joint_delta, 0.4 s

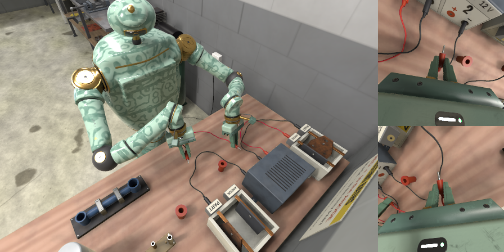R joints 68 20 -69 116 100 -136 -21, 437 -45 127, 37 2 -93, -42 -89 -19, 13. L joints 56 38 -52 110 86 -113 -77, 512 178 99, 38 -8 -92, 17 -97 16, 13. Torso joints 398. Base. Camera 801 -320 842, -51 41 -76, 62 79 0

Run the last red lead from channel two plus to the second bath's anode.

R430450622314309691044487 L465473536373435643262487 B500500500
